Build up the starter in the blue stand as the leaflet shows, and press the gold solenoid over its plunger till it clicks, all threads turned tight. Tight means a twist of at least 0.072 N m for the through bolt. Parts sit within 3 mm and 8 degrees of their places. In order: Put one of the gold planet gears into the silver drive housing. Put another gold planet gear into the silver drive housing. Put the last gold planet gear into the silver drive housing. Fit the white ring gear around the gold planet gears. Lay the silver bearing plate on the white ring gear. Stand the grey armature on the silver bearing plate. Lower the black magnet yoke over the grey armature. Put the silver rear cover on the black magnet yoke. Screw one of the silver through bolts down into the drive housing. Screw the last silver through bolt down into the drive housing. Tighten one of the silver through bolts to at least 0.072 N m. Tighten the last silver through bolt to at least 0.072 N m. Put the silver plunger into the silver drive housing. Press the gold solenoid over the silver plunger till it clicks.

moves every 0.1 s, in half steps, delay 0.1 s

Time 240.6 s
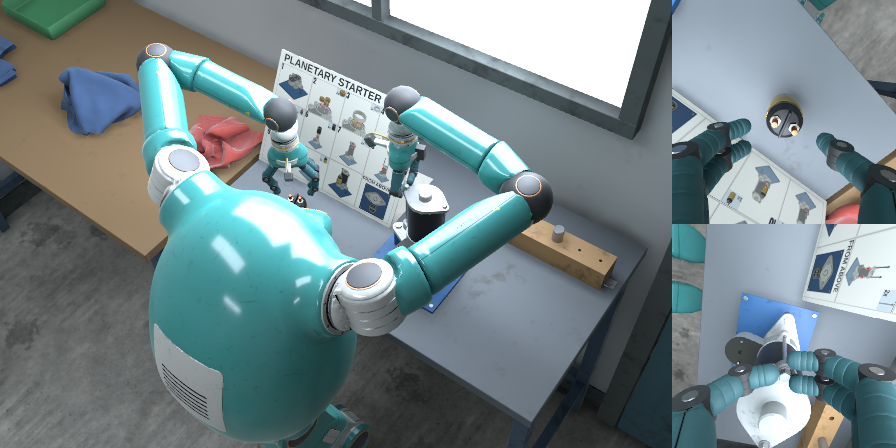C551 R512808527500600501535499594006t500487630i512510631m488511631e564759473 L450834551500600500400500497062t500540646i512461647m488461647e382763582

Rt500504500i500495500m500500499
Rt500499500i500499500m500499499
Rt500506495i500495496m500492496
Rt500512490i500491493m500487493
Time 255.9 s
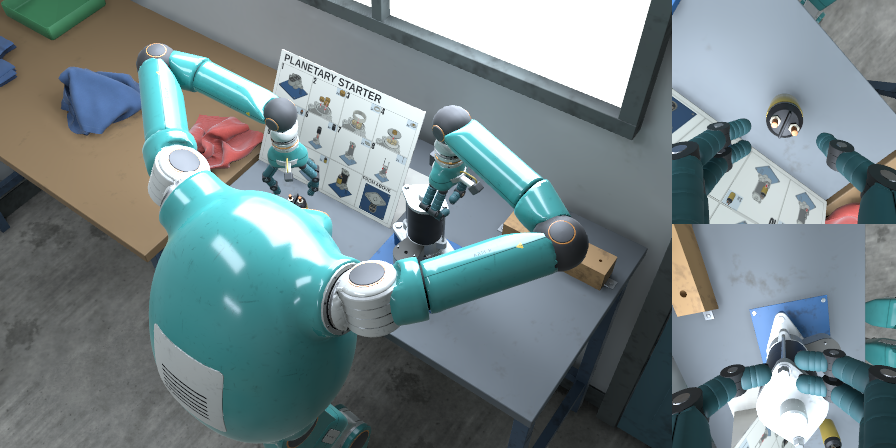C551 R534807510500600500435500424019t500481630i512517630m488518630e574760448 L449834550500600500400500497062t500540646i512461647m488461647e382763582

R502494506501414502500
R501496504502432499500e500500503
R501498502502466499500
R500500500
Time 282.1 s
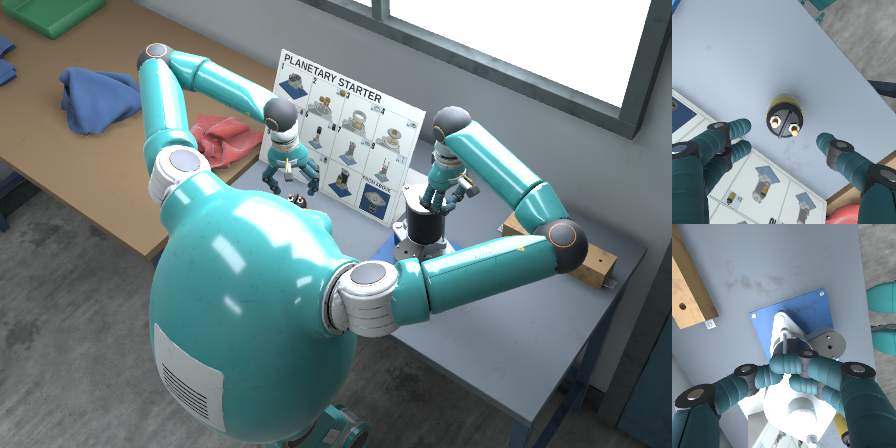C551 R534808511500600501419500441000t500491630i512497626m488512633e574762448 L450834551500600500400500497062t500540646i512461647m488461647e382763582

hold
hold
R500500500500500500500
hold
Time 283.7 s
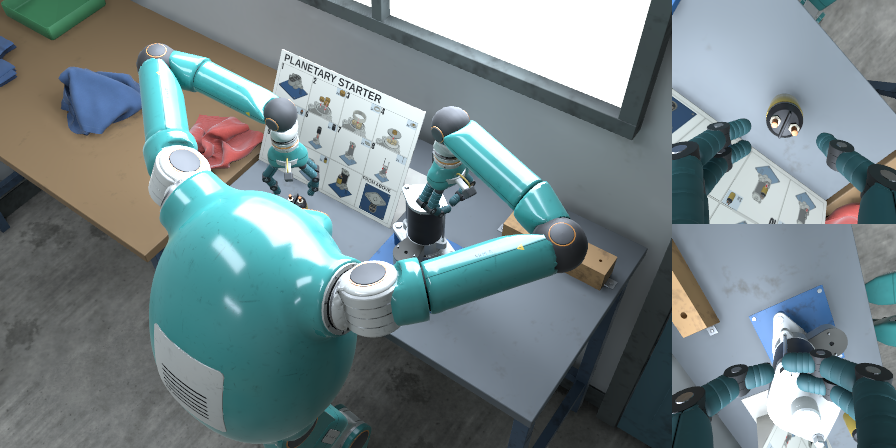C551 R534808511501600501416501446016t500482631i512510628m488519632e574762449 L450834551500600500400500497062t500540646i512461647m488461647e382763582

Rm500499499
hold
hold
R499490498
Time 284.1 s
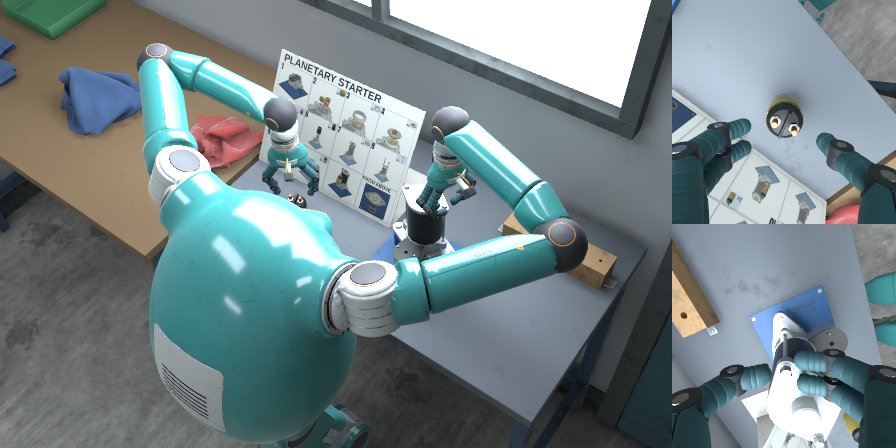C551 R534808511501600501416501446020t500481630i512517630m488518631e574762449 L450834551500600500400500497062t500540646i512461647m488461647e382763582

R498478497
R497470500
R498470501
R500480500
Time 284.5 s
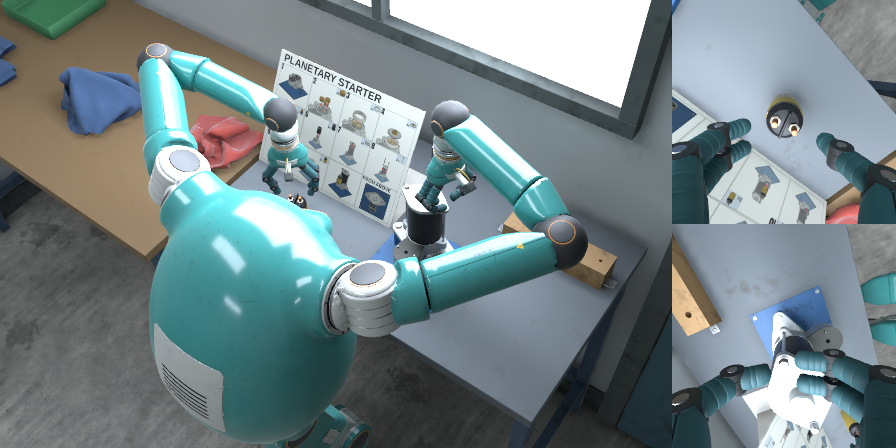C551 R534803510501600501416501446020t500481630i512517630m488518631e574760449 L450834550500600500400500497062t500540646i512461647m488461647e382763582

R500492500
R500498500
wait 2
Rt500496505i500505505m500504504
Rt500481514i500520514m500519513
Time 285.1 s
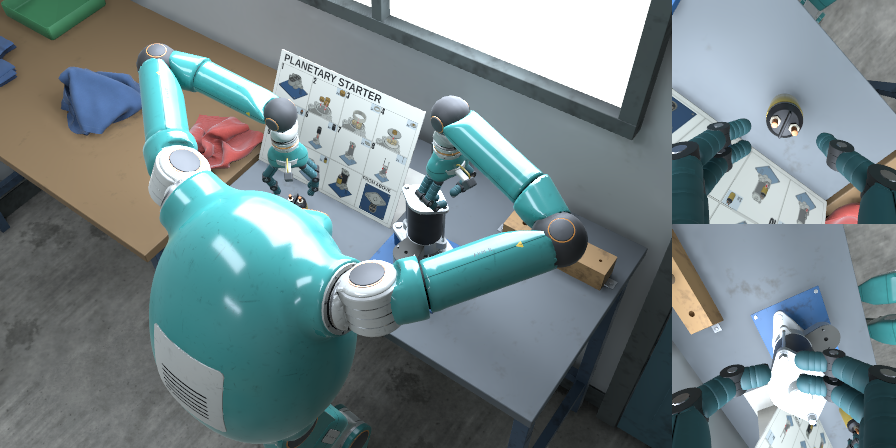C551 R533801510501600501416501446020t500481630i512517630m488518631e574759449 L450834551500600500400500497062t500540646i512461647m488461647e382763582

Rt500462517i500541517m500540517
Rt500453511i500545512m500544512
Rt500463503i500537503m500537503
Rt500479498i500521498m500521498
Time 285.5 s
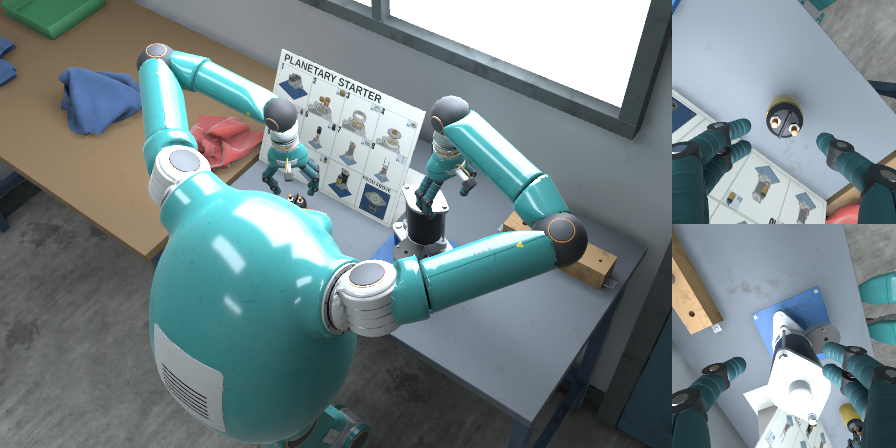C551 R533801510501600501416501446090t500446648i512553648m488553649e574759449 L450834551500600500400500497062t500540646i512461647m488461647e382763582

hold
hold
R510504493500502500500t500502499i500498499m500498499
R522508486500506500500t500510500i500489500m500489500
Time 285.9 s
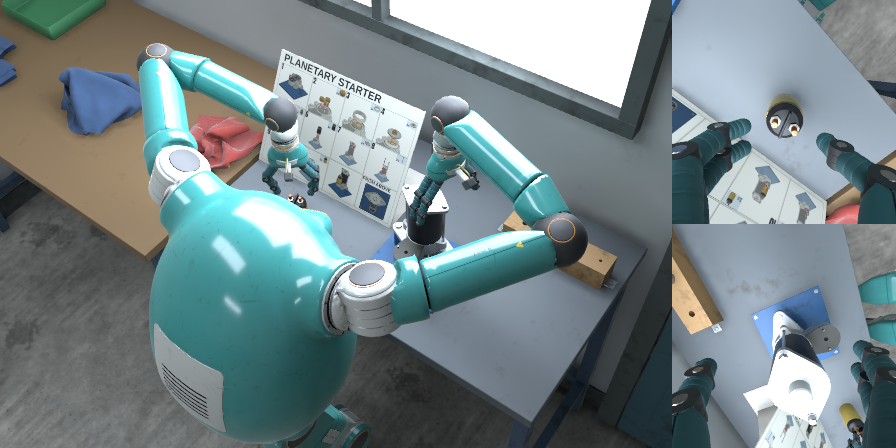C551 R533801510501600501416501446126t500426646i512573647m488574647e574759449 L450834551500600500400500497062t500540646i512461647m488461647e382763582

R542516479500512500500t500511500i500488500m500489500
R563524474500518500500t500511500i500488500m500489500
R582532473500526500500t500508499i500489499m500490499
R595536478500534500500t500506500i500489500m500489500
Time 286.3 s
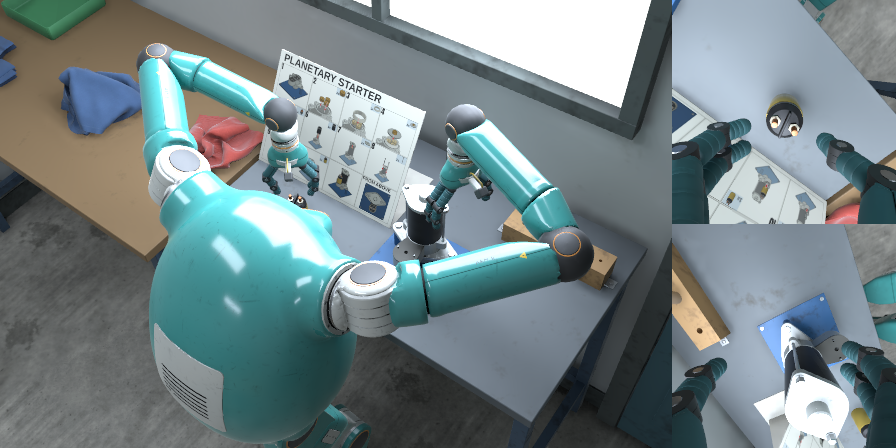C551 R542805506501600501411501454107t500437646i512561647m488562647e575760440 L449834551500600500400500497062t500540646i512461647m488461647e382763582

R599538487500538500500t500505500i500488500m500489500
R599542497500540500500t500506500i500487500m500488500
R598544505500542500500t500507500i500488500m500489500e501510484
R598544515500544500500t500508500i500488500m500489500
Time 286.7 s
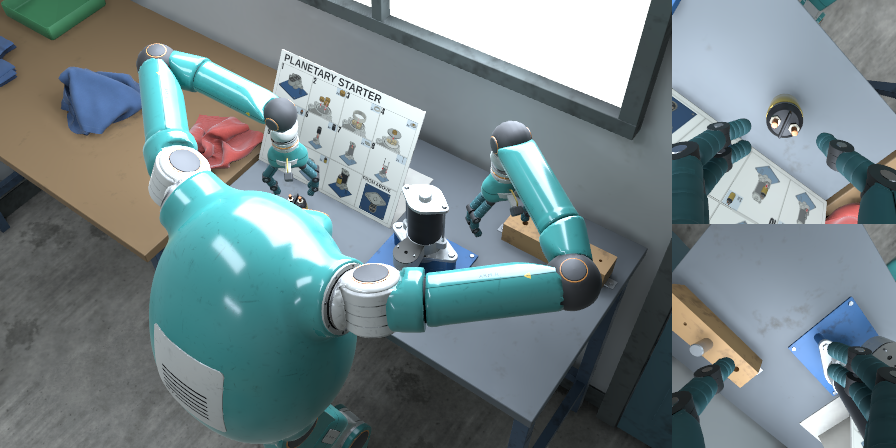C551 R563813503500600500402500479086t500444646i512547647m488548647e576763430 L449834550500600500400500497062t500540646i512461647m488461647e382763582

R596542527500542497500t500509500i500488500m500488500
R589544534500540497500t500509500i500488500m500488500
R578542539500534500500t500509500i500489500m500488500
R568540542500528500500t500509500i500495500m500495500
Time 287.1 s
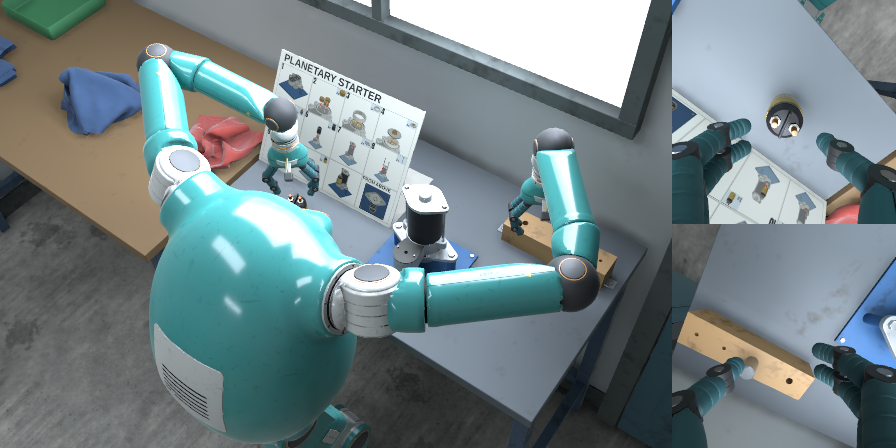C551 R584822508500600500401500511062t500454646i512533647m488535647e577767433 L450834550500600500400500497062t500540646i512461647m488461647e382763582

R554536540500522497500t500511500i500496500m500494500
R540530535500516497500t500512500
R524524527502510499500t500503499i500497499m500496499
R515518517502506499500t500514496i500488497m500488497
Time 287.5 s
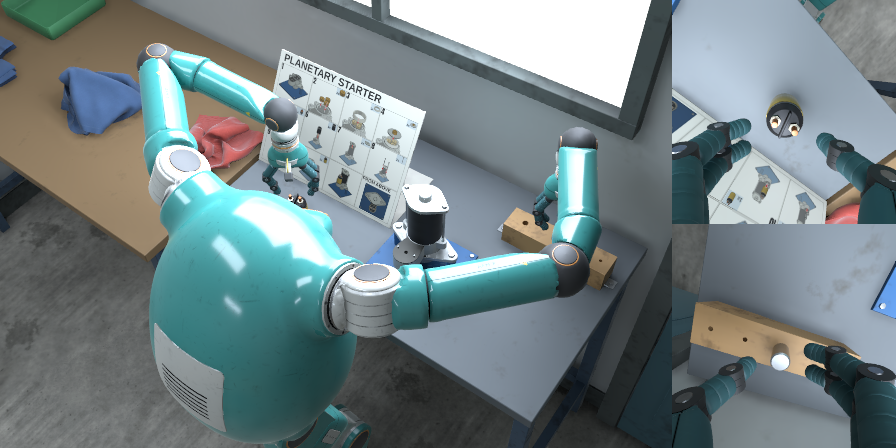C551 R596830516500600500404500528043t500467646i512526647m488527647e575773444 L450834551500600500400500497062t500540646i512461647m488461647e382763582

R506510508t500504499i500498500m500498500
Rt500514497i500492498m500492498
Rt500498501i500506501m500505501
R500500500i500505501m500505501
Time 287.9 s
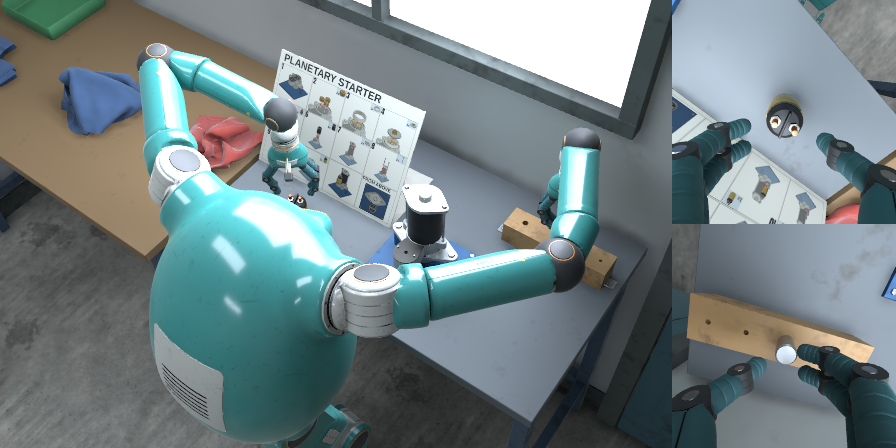C551 R598832519500600501405500531028t500476644i512520645m488521646e575774447 L450834550500600500400500497062t500540646i512461647m488461647e382763582

R500502500t500495502
R500506500500506500500i500503501
R498512501500510500500
R498524501500512500500
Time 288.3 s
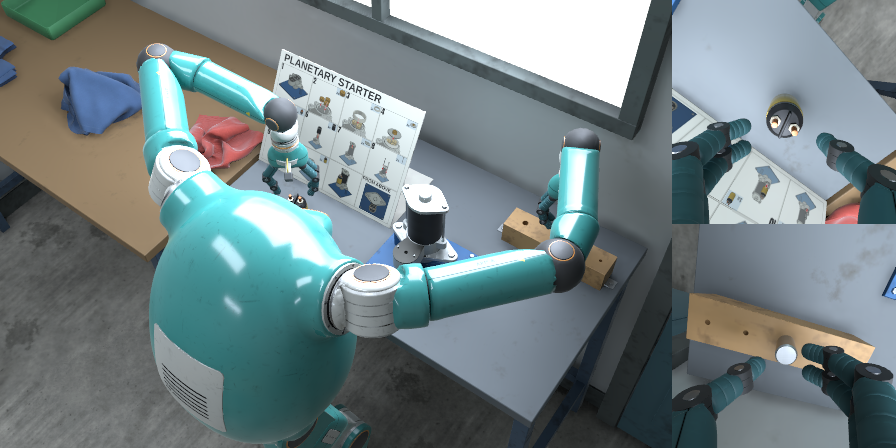C551 R598833519500600501405500532034t500474645i512525646m488525647e575774447 L450834551500600500400500497062t500540646i512461647m488461647e382763582

R500532500500510500500
R500530500
R500520500500502500500
R500512500
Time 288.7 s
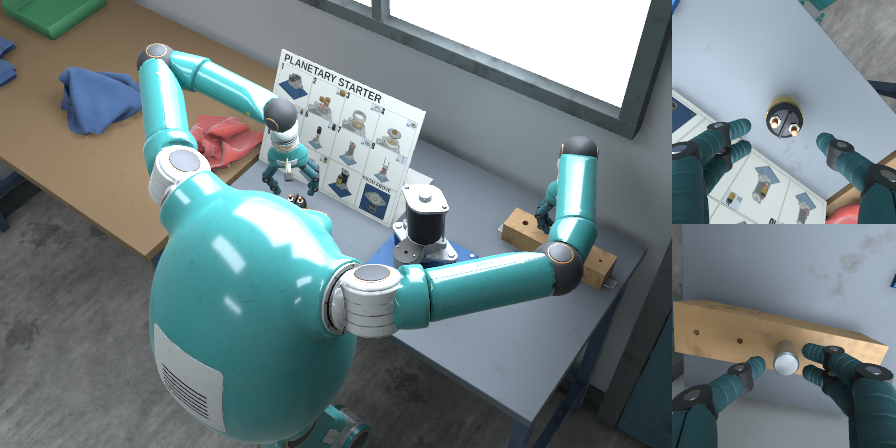C551 R598839519500600501408500538035t500474645i512525647m488525647e575777447 L450834550500600500400500497062t500540646i512461647m488461647e382763582

hold
hold
Rt500504500i500496500m500496500
Rt500505500i500495500m500495500
Rt500505500i500495500m500495500
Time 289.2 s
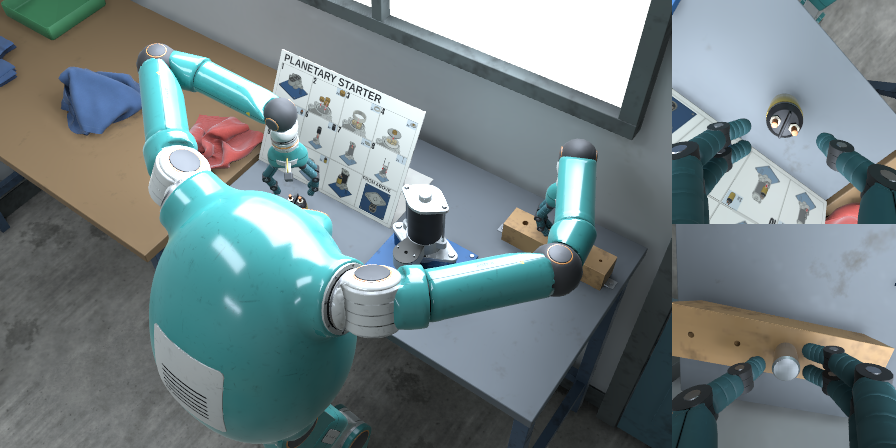C551 R598840519500600501408500539033t500474645i512525647m488525647e575778447 L450834551500600500400500497062t500540646i512461647m488461647e382763582

Rt500505500i500495500m500495500
Rt500505500i500495500m500495500
Rt500505500i500495500m500495500
Rt500505500i500495500m500495500
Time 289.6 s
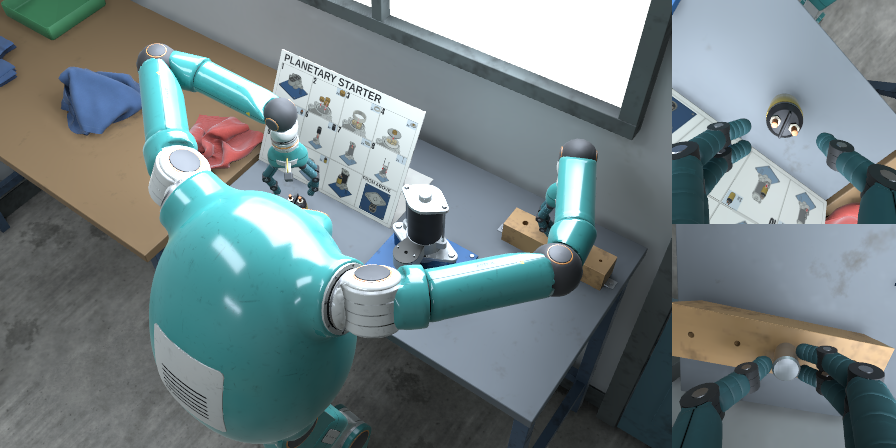C551 R598840519500600501408500539021t500481645i512519647m488519647e575778447 L450834551500600500400500497062t500540646i512461647m488461647e382763582

Rt500502499i500498499m500498499
Rt500507497i500495498m500495498
Rt500512494i500491496m500491496
R500498500t500513495
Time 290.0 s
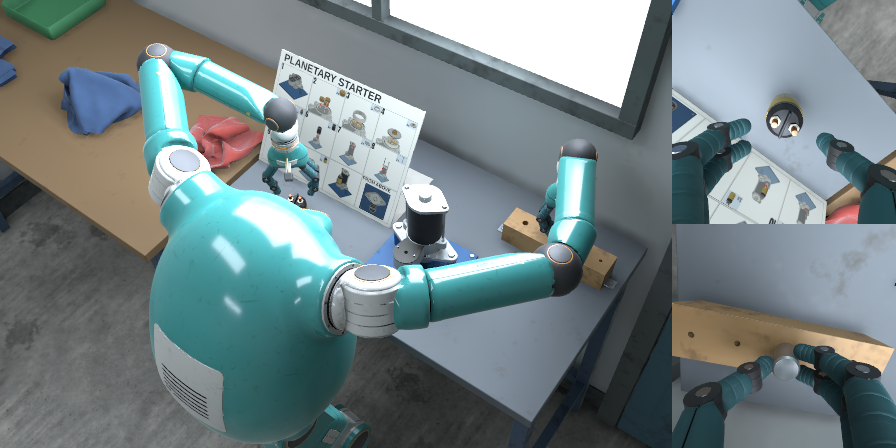C551 R598840519500600501408500539017t500482645i512517647m488517647e575778447 L450834551500600500400500497062t500540646i512461647m488461647e382763582

R500488500i500490496m500490496
R500474500m500490497e502480499
R499462498i500490497
R498456494m500491497
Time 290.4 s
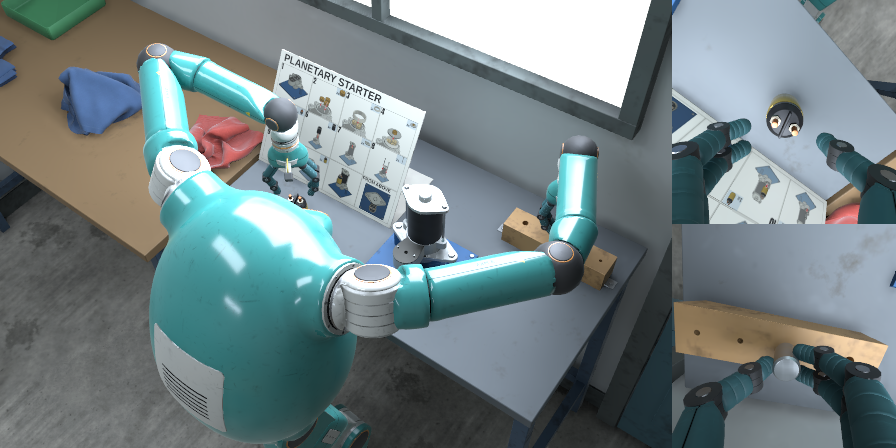C551 R598837519500600501408500539016t500483645i512516646m488516646e575776447 L450834551500600500400500497062t500540646i512461647m488461647e382763582

R494460475
R489464454500502500500
R478470429500504500500
R470470415500504500500
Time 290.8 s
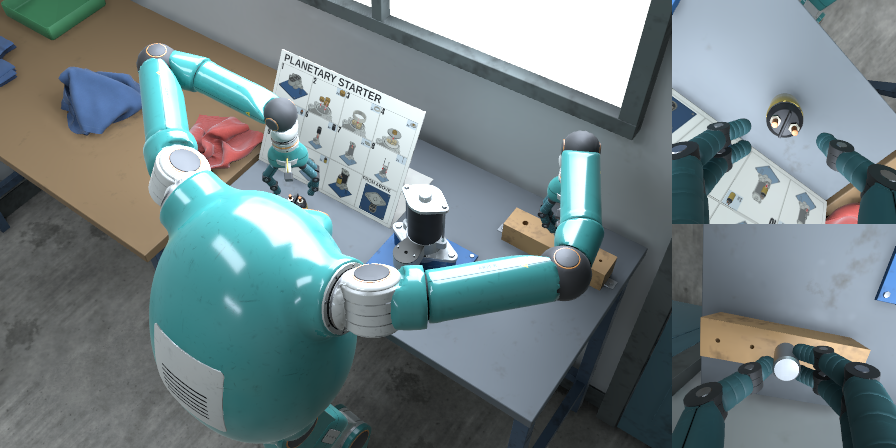C551 R596829512501600501408500540016t500483645i512516647m488516646e576772441 L450834551500600500400500497062t500540646i512461647m488461647e382763582

R463472405498504501500
R457474403498506501500
R449476406498506501500
R442476411500506503500e476450406
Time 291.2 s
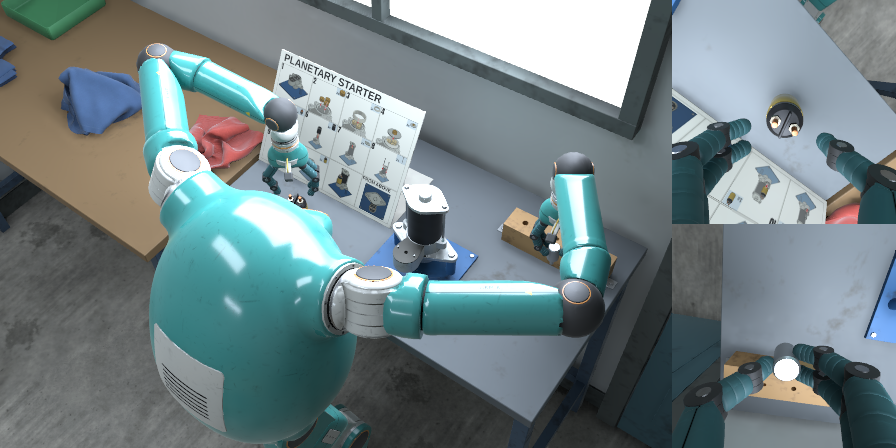C551 R588823491501600501410501543016t500483645i512516647m488516646e576765419 L450834551500600500400500497062t500540646i512461647m488461647e382763582

R433478418501508502500
R423478425500508500500
R412480440498508501500
R405482458500508503500
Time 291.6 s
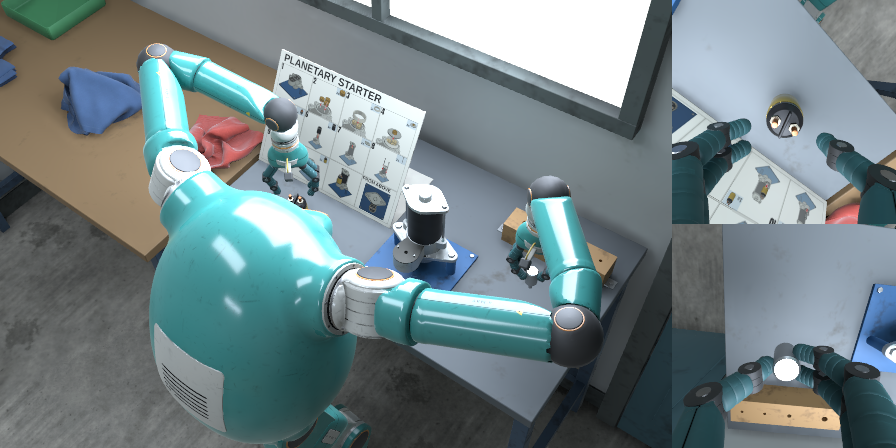C551 R572819474501600501412501548016t500483645i512516647m488516646e570755401 L450834550500600500400500497062t500540646i512461647m488461647e382763582

R397484481500508503500
R395488502498508501500
R396492524498508501500
R400494543501508502500
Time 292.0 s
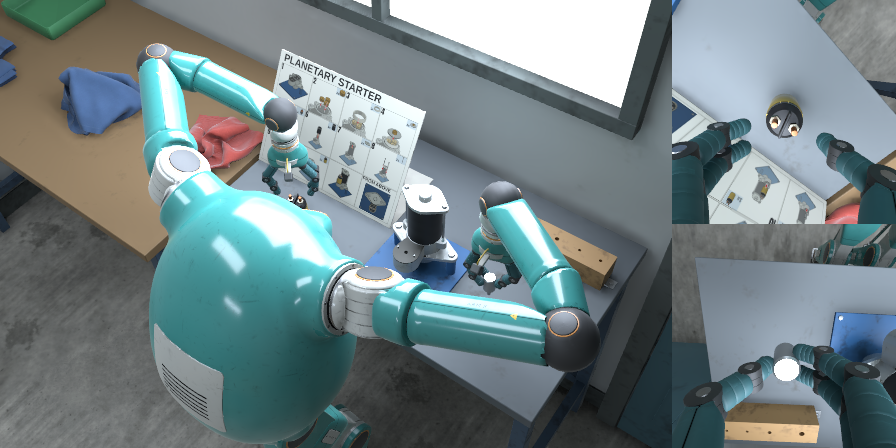C551 R550816471501600500415501553016t500483645i512516647m488516646e567751397 L449834550500600500400500497062t500540646i512461647m488461647e382763582

R407496556501506502500e538536613
R411500565500506503500e532536635
R417504573498508501500e522534645
R425508577500508500500
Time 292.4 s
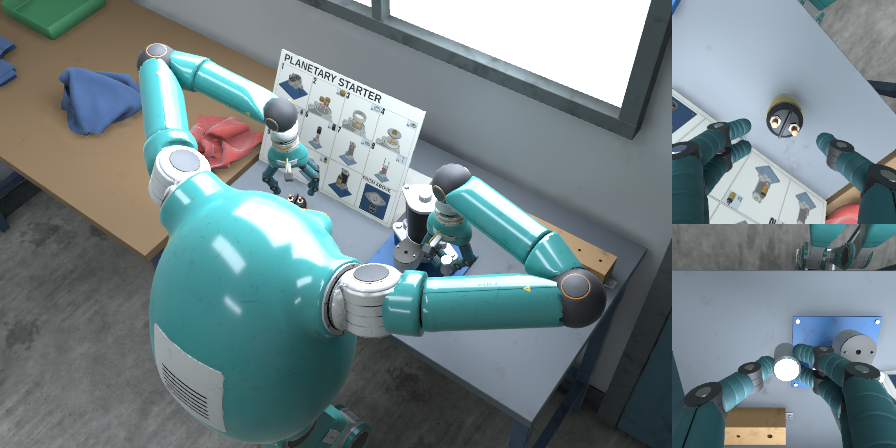C551 R530816483500600500418500557016t500483645i512516647m488516646e575759420 L450834550500600500400500497062t500540646i512461647m488461647e382763582

R437508573
R446512564501504502500
R458514555
R467516546501502502500
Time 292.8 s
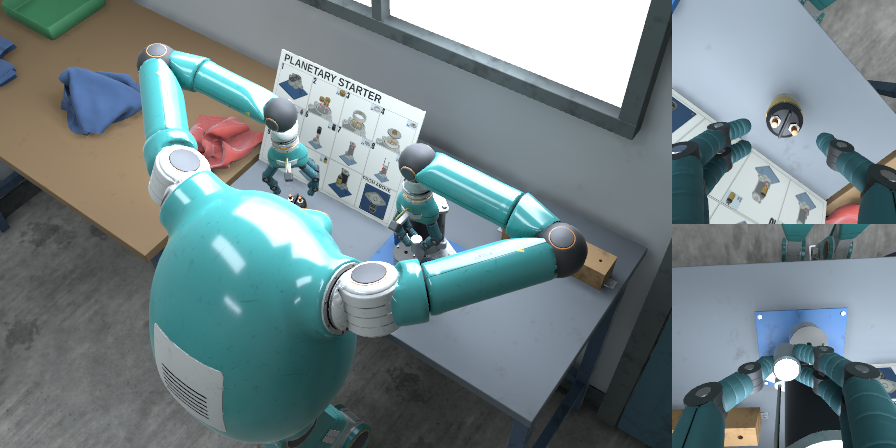C551 R517818498500600500420500560016t500483645i512516647m488516646e575765448 L449834551500600500400500497062t500540646i512461647m488461647e382763582

R478516531
R487516519
R494510509
hold
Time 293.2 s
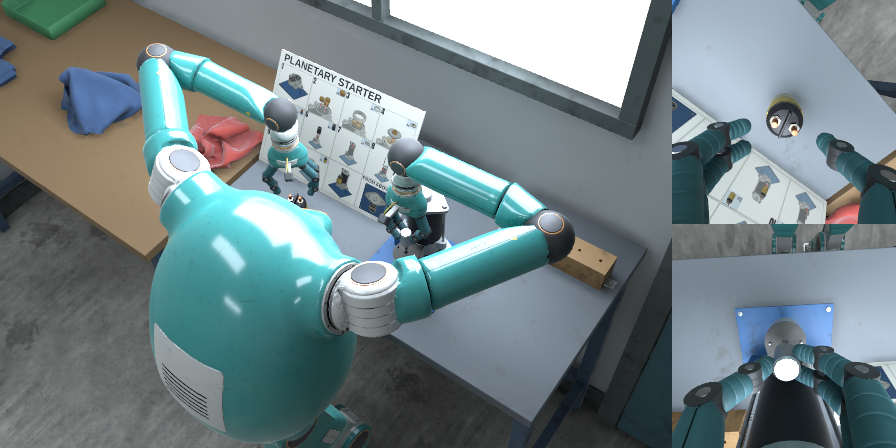C551 R513821505500600500421500561016t500483645i512516647m488516646e572769458 L450834551500600500400500497062t500540646i512461647m488461647e382763582

hold
hold
R499502496501502502500
R500504493
R499506496503500500500
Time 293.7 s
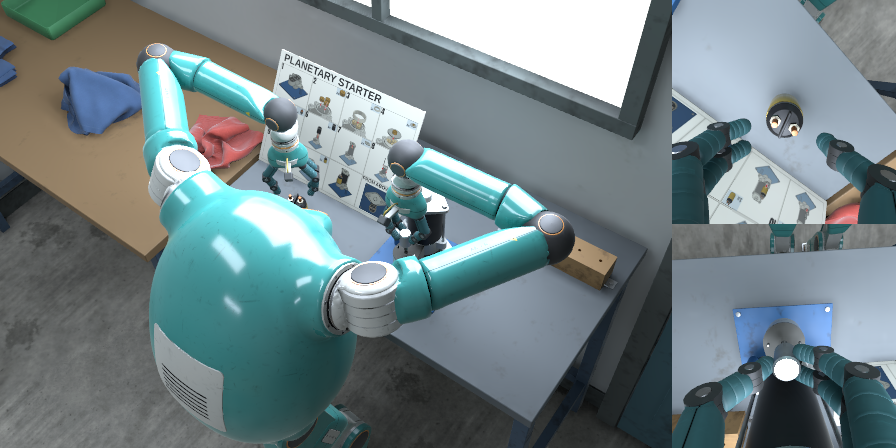C551 R513822504499600501421499561016t500483645i512516647m488516646e572769458 L450834551500600500400500497062t500540646i512461647m488461647e382763582

R500508500
R500512500
R500512500
R500510500
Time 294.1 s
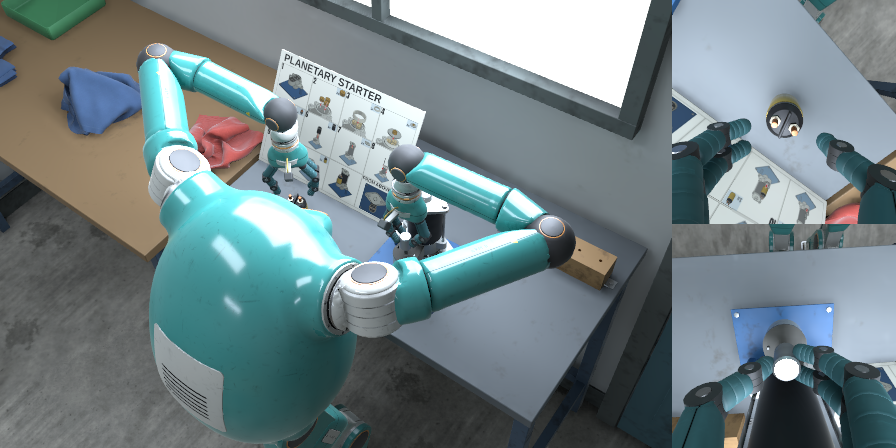C551 R513824504499600502421498561016t500483645i512516647m488516646e572770457 L449834551500600500400500497062t500540646i512461647m488461647e382763582

R500510500
R500510500
R500510500
R500510500
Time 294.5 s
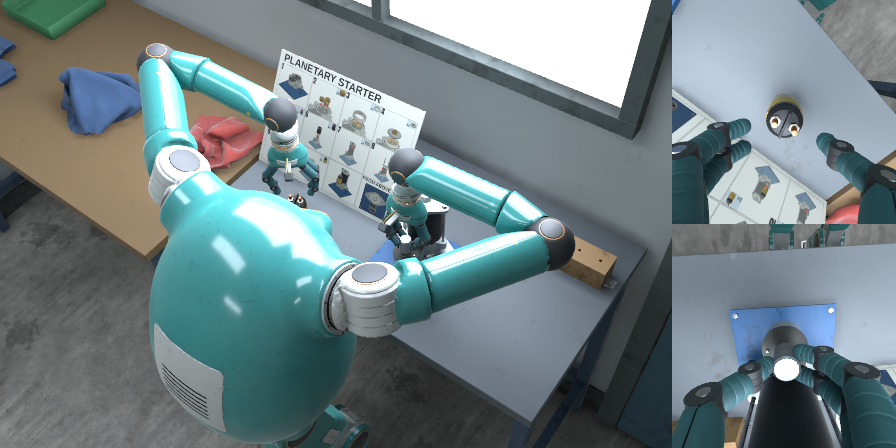C551 R513827504499600502421498561016t500483645i512516647m488516646e572772457 L450834551500600500400500497062t500540646i512461647m488461647e382763582

R500510500
R500508500
R500506500
hold
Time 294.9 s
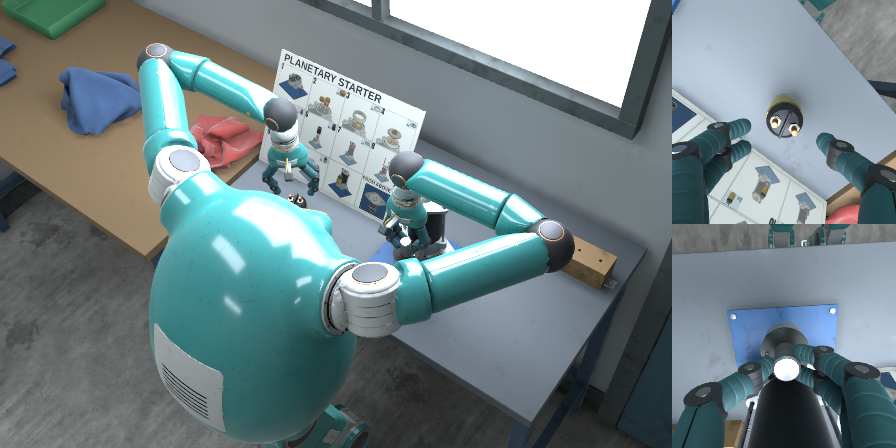C551 R513829504499600502421498561016t500483645i512516647m488516646e572773457 L450834551500600500400500497062t500540646i512461647m488461647e382763582

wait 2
R500500500t500506498i500495498m500495498
Rt500501500i500499500m500499500
Rt500499500i500502500m500502500
Rt500497500i500503500m500503500
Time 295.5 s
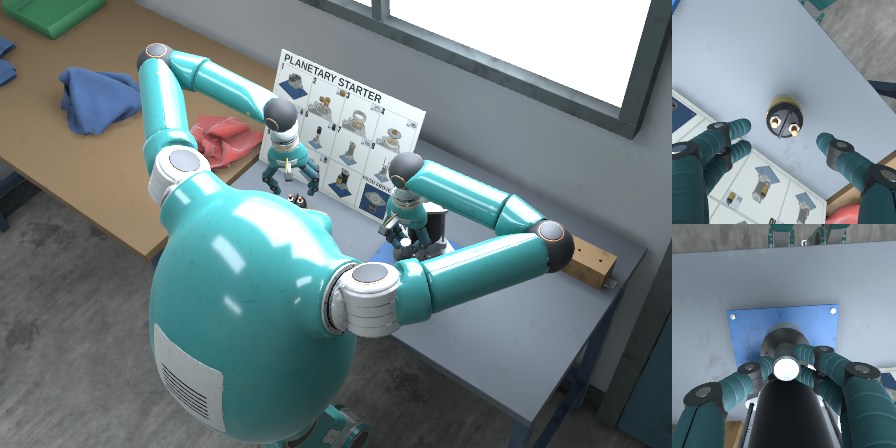C551 R513829504499600502421498561017t500482645i512517647m488517646e572774457 L450834551500600500400500497062t500540646i512461647m488461647e382763582

Rt500497500i500504500m500504500
Rt500495500i500505500m500505500
hold
Ri500502500
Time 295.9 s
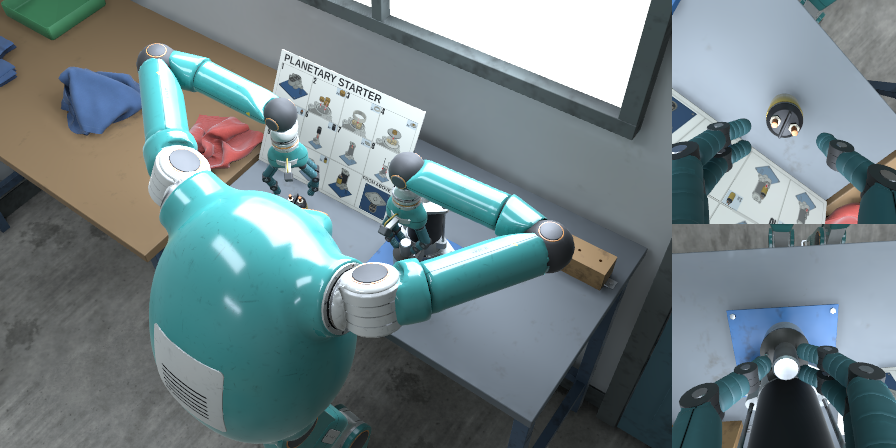C551 R513829504499600502421498561025t500479646i512521647m488521647e572774457 L450834551500600500400500497062t500540646i512461647m488461647e382763582

Rm500501500
hold
R500494500 L500508500
R500484500 L497520500
R500472497 L497534500
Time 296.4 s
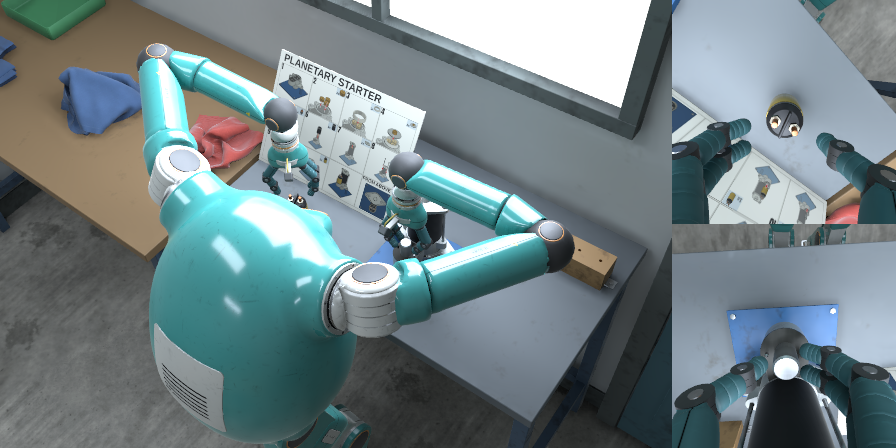C551 R513829504499600502421498561030t500476646i512523647m488523647e572773457 L450835551500600500400500497062t500540646i512461647m488461647e382764582

R502460493 L497548500
R513458481 L499554498
R532468459 L500548500
R553484444 L500538500
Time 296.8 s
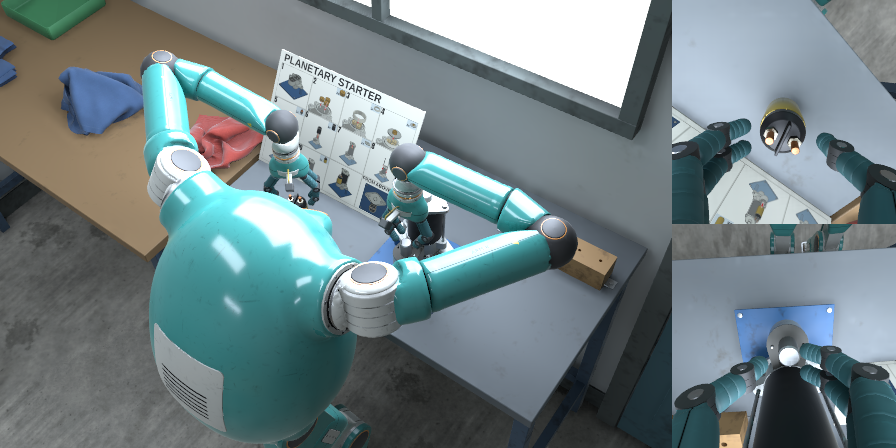C551 R514821502499600502421498561030t500476646i512523647m488523647e573769454 L449844550500600500400500497062t500540646i512461647m488461647e383769582

R570500439 L500526500
R581512448497500500500 L500516500t500495500i500505500m500505500
R588520465
R594526486 L500502500t500495500i500505500m500505500
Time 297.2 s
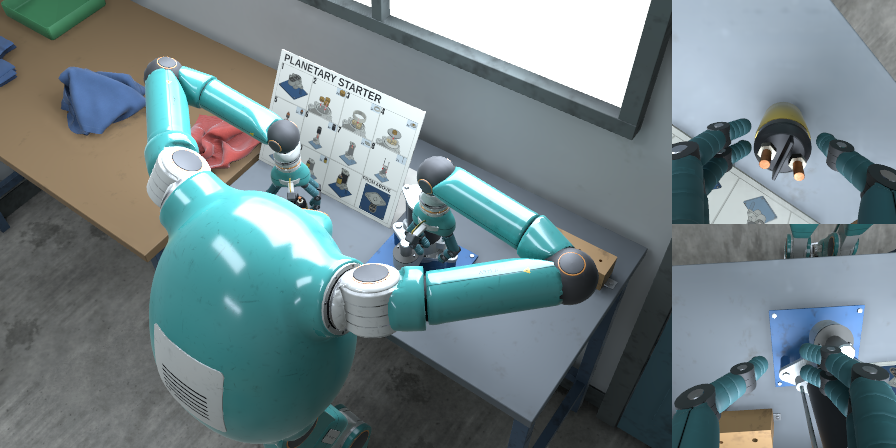C551 R528820490499600502421498561030t500476646i512523647m488523647e576765432 L449850550500600500400500497061t500539646i512462647m488461647e384773582

R595530505 Lt500495500i500505500m500505500
R589530520499500498500e499502478 Lt500495500i500505500m500505500
R574526527 Lt500494500i500505500m500505500
R554518527 Lt500499500i500505500m500501500
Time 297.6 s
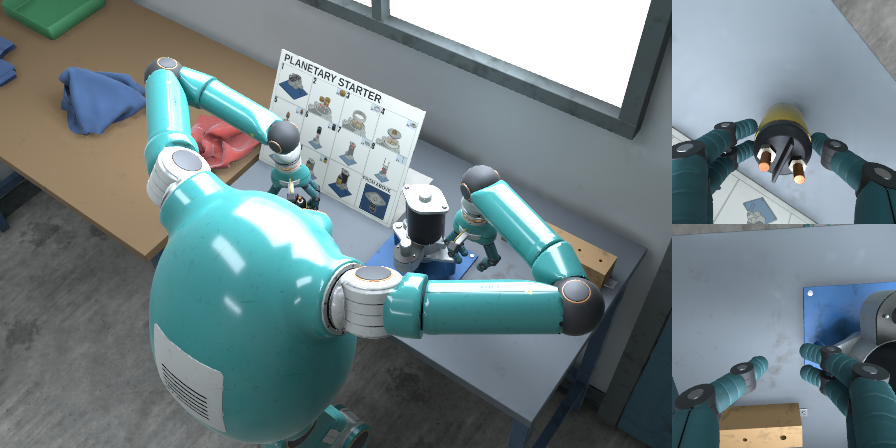C551 R548826490499600501421499561030t500476646i512523647m488523647e576765420 L449851550500600500400500497048t500533646i512468647m488467647e384773583

R534512520 Lt500486496i500509498m500510498
R517506513 Lt500473490i500520494m500520494
R506502505 Lt500463483i500528490m500529490
R501500502 L500492500t500464484m500528491
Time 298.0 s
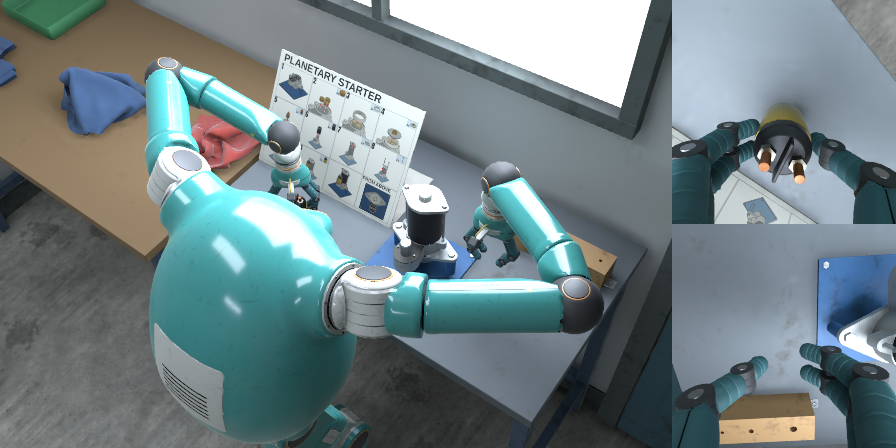C551 R556829495499600501421499561030t500476646i512523647m488523647e576767422 L449851550500600500400500497044t500531645i512470646m488469646e384773583

L500480500i500528491m500529491
L500466500
L502456499
L502444499500502500500
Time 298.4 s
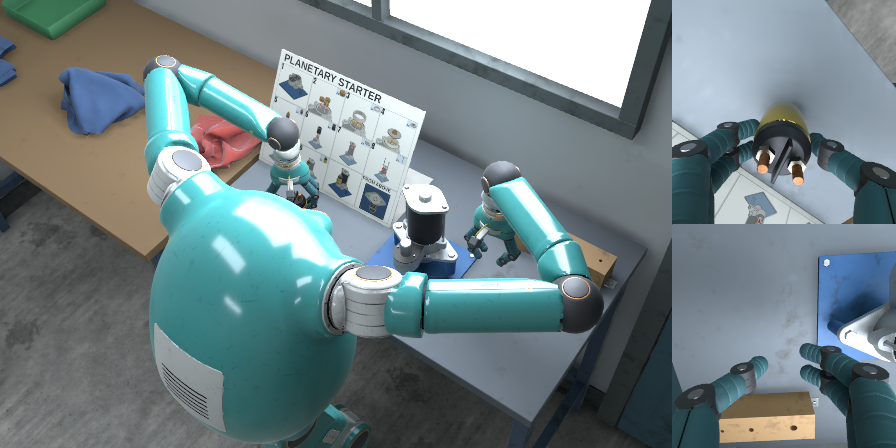C551 R557829495500600501421499561030t500476646i512523647m488523647e576767422 L449847550500600500400500497043t500530645i512470646m488469646e383771582

L500436497
L502426496500504500500e496452495
L502412493500504500500e498446494
L504398492500506500500e497446492
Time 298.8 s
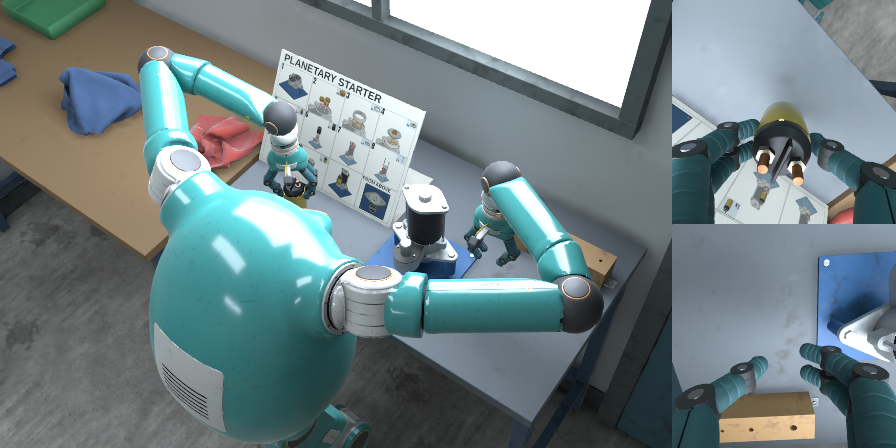C551 R556829495500600501421499561030t500476646i512523647m488523647e576767422 L449834550500600500400500499043t500530645i512470646m488469646e382764582

L505394489498506501500e501448492
L507390485500506500500e506446491
L509390479500506500500e512450493
L513390473500508500500e525452494
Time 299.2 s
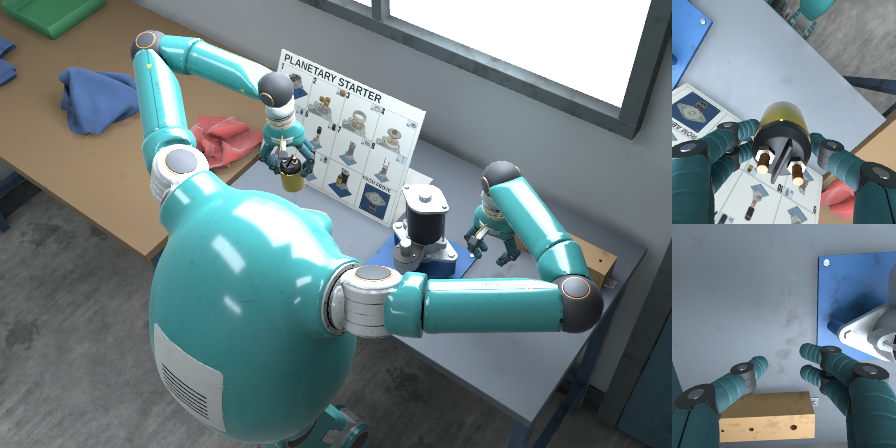C551 R556829495500600501421499561030t500476646i512523647m488523647e576767422 L450812548500600500400500503043t500530645i512470646m488469646e382752580

L516392471498508501500e531452495
L520398463498508501500e544454495
L525402457500508500500e552452494
L536410447500508500500e570450491
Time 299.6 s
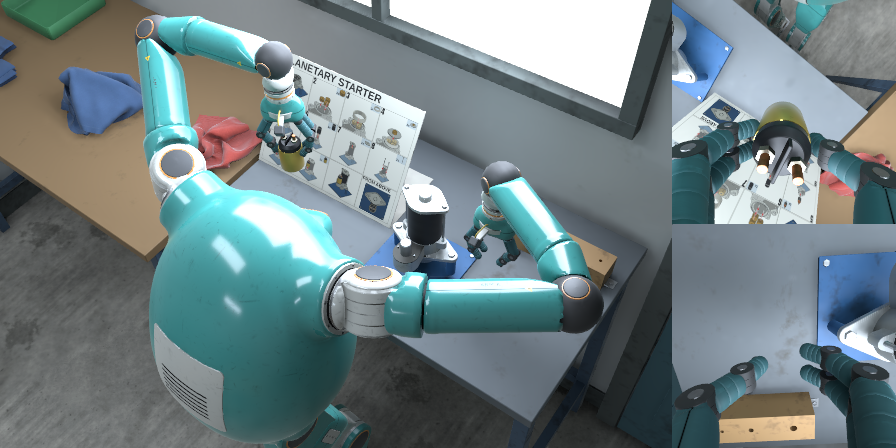C551 R556829495500600501421499561030t500476646i512523647m488523647e576767422 L453789541500600500400500509043t500530645i512470646m488469646e389742579

L545422440500508500500e587452486
L558440433500508500500e594456483
L571462428499508498500e606462475
L579490428500508500500e609474473
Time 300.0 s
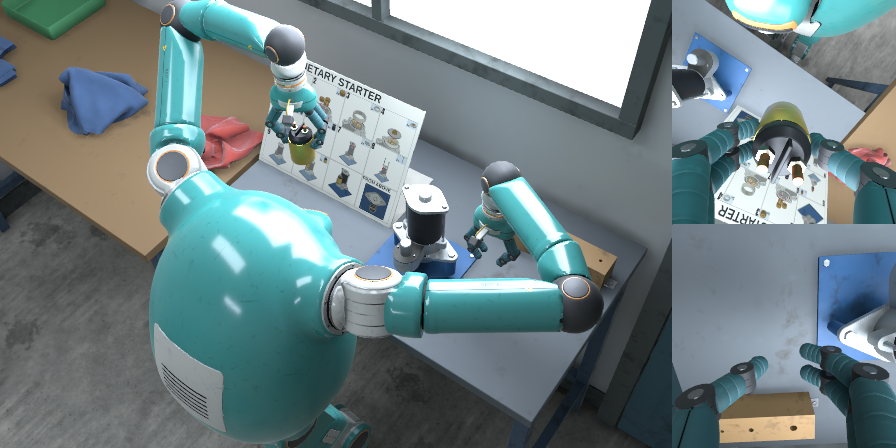C551 R556829495500600501421499561030t500476646i512523647m488523647e576767422 L463773529500600501401500515043t500529645i512470646m488469646e407731576

L583514434500508500500e608490471
L585532443499508498500e599502470
L583548452499508498500e590514471
L581558461499508498500e586526472
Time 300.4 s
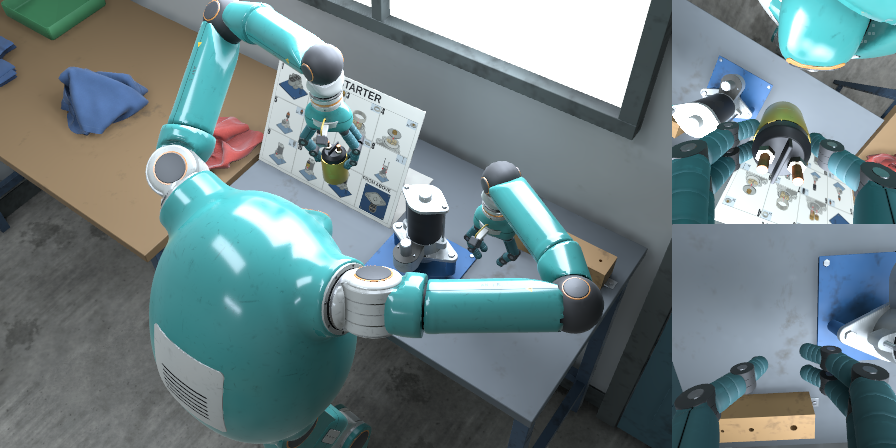C551 R557829495500600501421499561030t500476646i512523647m488523647e576767422 L480775514500600500402500521043t500529645i512470646m488469646e430728569

L581564468499508498500e577532473
L578574475499506498500e570538477
L573576481499506498500e562542477
L565576487500506500500e555546480
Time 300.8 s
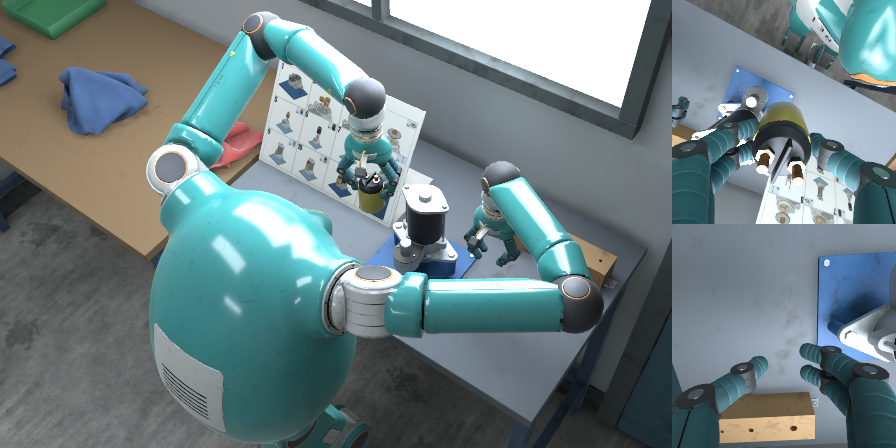C551 R557829495500600501421499561030t500476646i512523647m488523647e576767422 L497789507500600500404500526043t500529645i512470646m488469646e448735563

L556572492500504497500e543542481
L544566495500504497500e531538488
L532556499e523532491
L520546500e515528497
